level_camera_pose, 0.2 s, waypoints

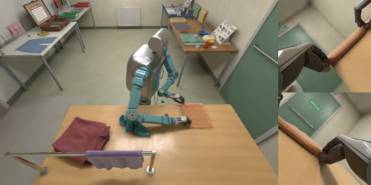R 413 973 572, 70 71 1, 71 -70 1, 0, tips 17 41 123, 20 57 125, 4 56 124. L 411 971 798, 67 71 -21, -68 71 21, 1, tips 15 -42 122, 21 -58 125, 4 -58 125. Base. Camera 1793, 0 72 70, 100 1 0
R603743393570571501571430501000t500500500i500500500m500500500 L603743450567571479432571521001t500500500i500500500m500500500 B500500500

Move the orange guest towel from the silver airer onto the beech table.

R603743393570571500571430500008t498493501i501503500m500505501 L602742449568571479432571521009t500508502i500498500m500497500 B499500500
